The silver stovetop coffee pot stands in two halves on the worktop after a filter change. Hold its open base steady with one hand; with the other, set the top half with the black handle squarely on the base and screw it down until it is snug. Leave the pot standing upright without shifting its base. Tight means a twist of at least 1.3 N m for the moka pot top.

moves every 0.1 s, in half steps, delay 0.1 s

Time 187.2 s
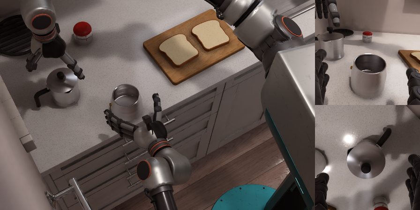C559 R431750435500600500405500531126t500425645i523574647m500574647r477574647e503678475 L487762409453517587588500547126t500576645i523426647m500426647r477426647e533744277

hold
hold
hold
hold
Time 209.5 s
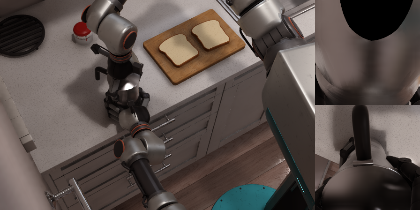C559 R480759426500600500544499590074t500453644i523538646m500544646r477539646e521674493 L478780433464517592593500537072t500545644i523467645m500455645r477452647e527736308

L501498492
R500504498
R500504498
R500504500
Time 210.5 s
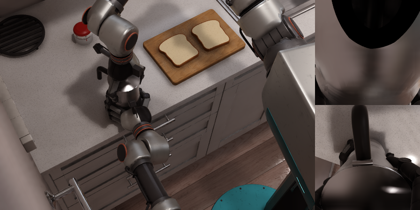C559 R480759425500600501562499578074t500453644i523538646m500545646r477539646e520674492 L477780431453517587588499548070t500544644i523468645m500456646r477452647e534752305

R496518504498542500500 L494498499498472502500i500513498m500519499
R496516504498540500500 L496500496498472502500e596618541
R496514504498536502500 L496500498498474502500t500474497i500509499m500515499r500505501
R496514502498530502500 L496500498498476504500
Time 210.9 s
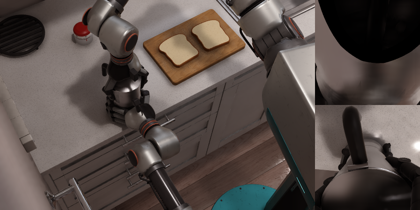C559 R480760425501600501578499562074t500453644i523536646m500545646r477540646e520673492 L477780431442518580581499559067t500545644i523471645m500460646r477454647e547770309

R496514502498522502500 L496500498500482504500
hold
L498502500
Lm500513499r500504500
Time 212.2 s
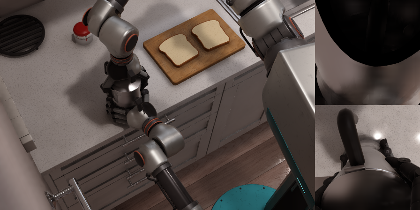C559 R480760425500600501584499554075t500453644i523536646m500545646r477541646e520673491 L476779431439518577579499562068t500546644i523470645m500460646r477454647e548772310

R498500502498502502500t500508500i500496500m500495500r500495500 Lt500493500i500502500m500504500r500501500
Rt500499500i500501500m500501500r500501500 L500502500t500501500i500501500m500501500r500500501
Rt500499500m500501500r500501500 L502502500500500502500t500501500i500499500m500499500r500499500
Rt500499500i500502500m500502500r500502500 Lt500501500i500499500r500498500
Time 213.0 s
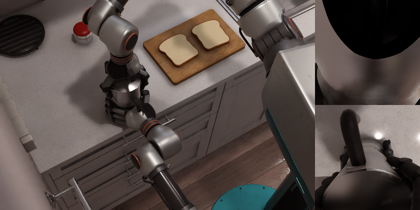C559 R480759425500600500585500553088t500446644i523545646m500552646r477549647e521673492 L476780431442518580581500559084t500553644i523460646m500451646r477446647e548771309

Rt500494500i500511500m500507500r500507500 Lt500511500i500476499m500485500r500490499
Ri500503500m500499500r500501500 Lt500503501i500491500m500495501r500498500
Rt500502500 Li500501501m500501501r500503500
Lr500504500
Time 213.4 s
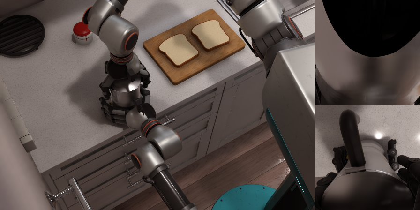C559 R480759426500600500585500553098t500441645i523556647m500557646r477556647e521673492 L476780431442517580581500559104t500561645i523440646m500440646r477438647e548771310

Lt500499500r500504500
Rt500498500i500502500m500502500r500503500 Lt500503500i500497500m500498500r500499500
R500498500t500492500i500508500m500508500r500508500 L503500494t500509500i500491500m500492500r500493500
R500492500t500490500i500510500m500510500r500510500 L511498485t500510500i500489500m500489500r500490500
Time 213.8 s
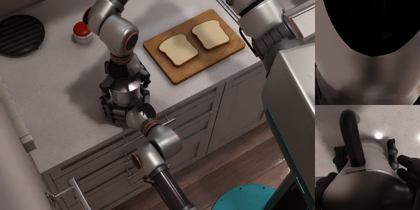C559 R480759426500600500585500553105t500439645i523560647m500561646r477560647e521673492 L477780430442517579581500559111t500565645i523436647m500436647r477436647e548772309

R500482500 L521494470t500509500r500492500
R500468498 L534490455
R500448498m500501500 L546486439
R500432500 L551480429
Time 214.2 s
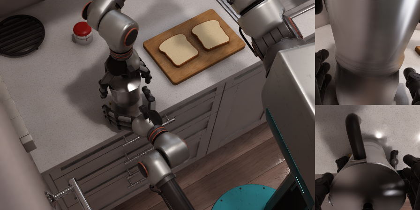C559 R480752425499600500585501553116t500433644i523566647m500566646r477566647e523671493 L484778421442518579581500559124t500571645i523430647m500430647r477430647e554778300

R502424500 L553472429500500500500
R500426500e514484503 L548464435
R500442500 L537464450
R500462500 L527470465
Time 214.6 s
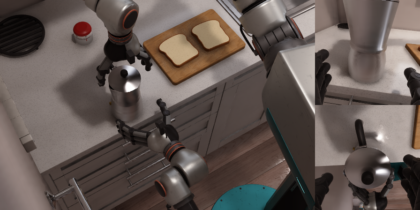C559 R480736425499600500585501553117t500432644i523566647m500566646r477566647e527667494 L495770406441518579580500559125t500572645i523430647m500430647r477430647e562782287

R498480500 L514484483
hold
L500498502
hold
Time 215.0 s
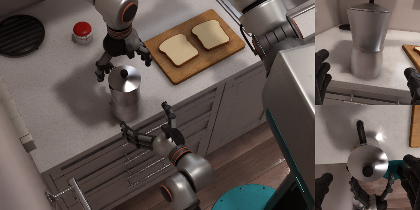C559 R480734425500600500585500553117t500432644i523566647m500566646r477566647e527666494 L496768404442518579581500559125t500572645i523430647m500430647r477430647e563783285

hold
hold
hold
hold
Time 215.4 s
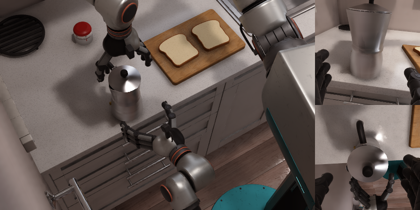C559 R480734425500600500585500553117t500432644i523566647m500566646r477566647e527666493 L496768404442518579581500559125t500572645i523430647m500430647r477430647e563782285

hold
hold
hold
hold
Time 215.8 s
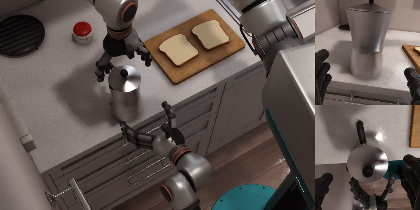C559 R480734425500600500585500553117t500432644i523566647m500566646r477566647e527666493 L496768404442518579581500559125t500572645i523430647m500430647r477430647e563782285

done
